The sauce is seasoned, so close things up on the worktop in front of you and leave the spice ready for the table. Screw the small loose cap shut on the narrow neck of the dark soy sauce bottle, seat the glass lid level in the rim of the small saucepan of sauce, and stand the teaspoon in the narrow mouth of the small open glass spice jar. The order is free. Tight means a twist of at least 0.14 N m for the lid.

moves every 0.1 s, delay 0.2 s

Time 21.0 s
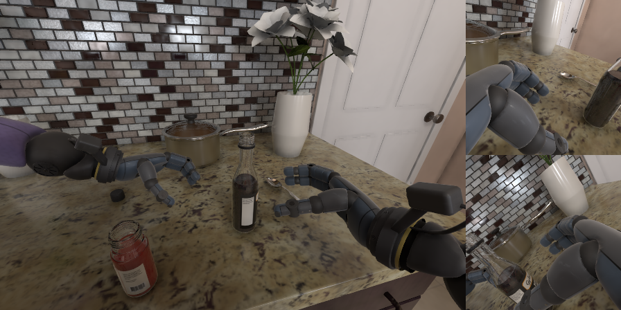C525 R519544310410521538539499592078t517493605i526587607m507587607e569543200 L473554325570565471457506410059t517497606i526423607m507423607e374491288

L479501504506501517500
L474500504507500520500
L463497508509496526500
L454491511511492531500
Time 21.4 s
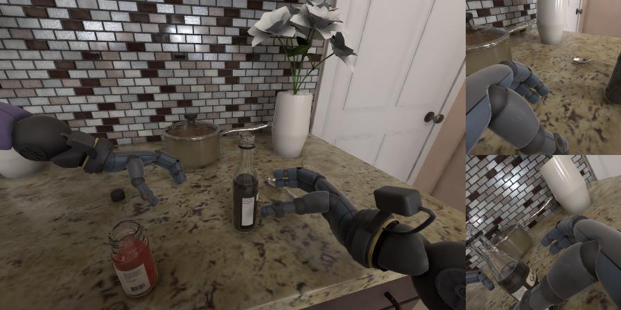C525 R517545311410521539539500592078t517493605i526587607m507587607e567544201 L464556327553582477455504411059t517497606i526423607m507423607e372484286

L450484513510487531500
L454486512509484528500
L466500509506486520500
L479511505504491512500
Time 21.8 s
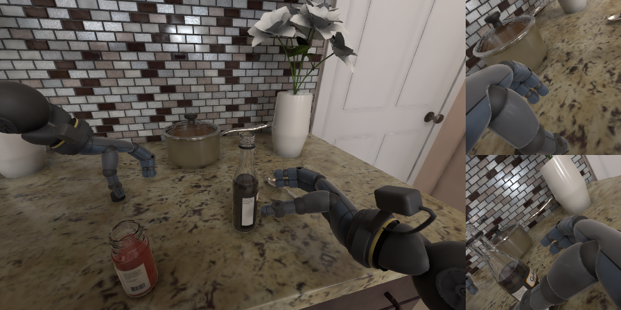C525 R517545311410521539539500592078t517493605i526587607m507587607e567544201 L443552333515599495467500406059t517497606i526423607m507423607e367478281

L490509502
hold
L501499498
hold
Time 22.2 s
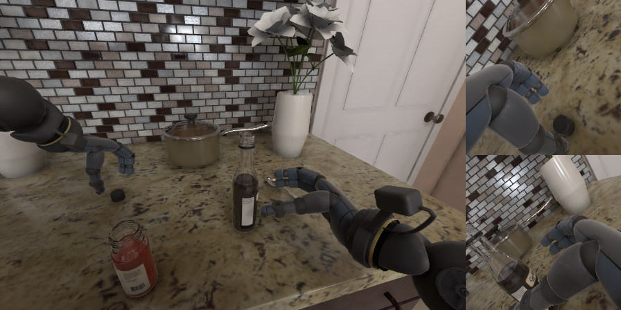C525 R517545311410521539539500592078t517493605i526587607m507587607e567544201 L435555336500600500478501403059t517497606i526423607m507423607e368479282

hold
L500499499500499500500
R501498498
R501497497
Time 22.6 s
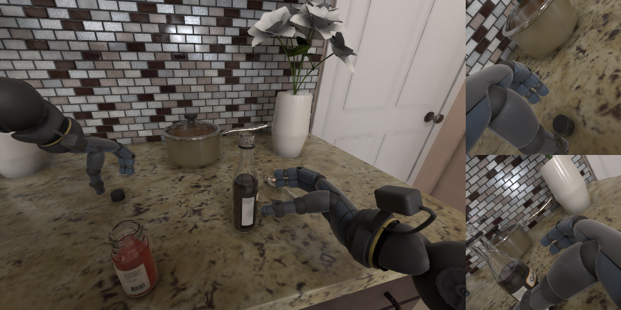C525 R517545311410521539539500592078t517493605i526587607m507587607e567544201 L435556336500600500478500402059t517497606i526423607m507423607e368479282

hold
hold
hold
R492500503t500504500i500495500m500495500 L500505497t500496500i500505500m500505500
R484501506 L500512497500500501500
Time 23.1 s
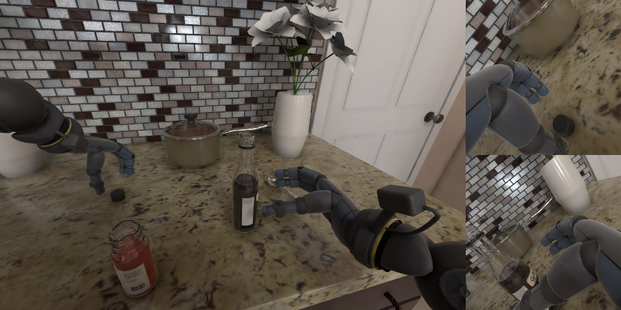C525 R517545311410521539539500592078t517493605i526587607m507587607e567544201 L435556336500600500478500402059t517497606i526423607m507423607e368479282

R478502508t500504500i500495500m500495500 L500516497t500496500i500505500m500505500
R479503507t500504500i500495500m500495500 L500515498t500496500i500505500m500505500
R483501505t500505500i500495500m500495500 L500512498i500505500m500505500
R489500502i500495500m500495500 L500507499t500497500i500505500m500505500
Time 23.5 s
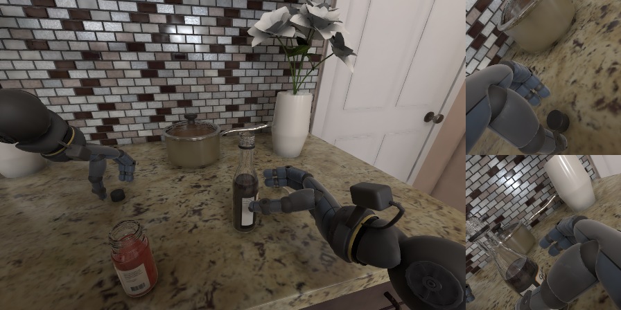C525 R510546314410521538539500592068t517498606i526581607m507581607e561544205 L435561335500600500478500402049t517493606i526428607m507428607e369481284

R495499500t500504500i500495500m500495500 L501503499t500496500i500505500m500505500
R499499499t500504500i500495500m500495500 Lt500496500i500506500m500506500
R500499499t500504500i500495500m500495500 Lt500496500i500506500m500506500
Rt500504500i500495500m500495500 Lt500496500i500506500m500506500
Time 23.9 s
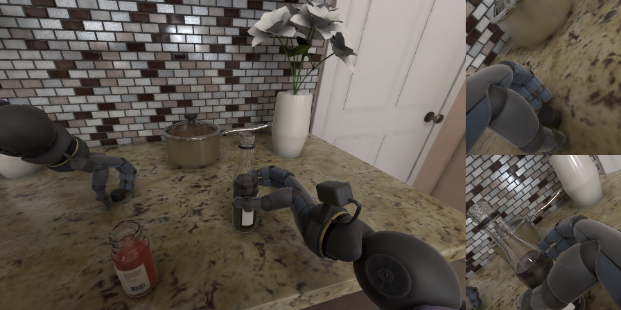C525 R506546316410521539539500592057t517503606i526575607m507575607e558544206 L435565335500600500478500402039t517489606i526434607m507434607e370483284

Rt500504500i500495500m500495500 Lt500496500i500506500m500506500
Rt500504500i500495500m500495500 Lt500495500i500506500m500506500
Rt500504500i500495500m500495500 Lt500495500i500506500m500506500
Rt500499500i500495500m500495500 Lt500495500i500506500m500506500
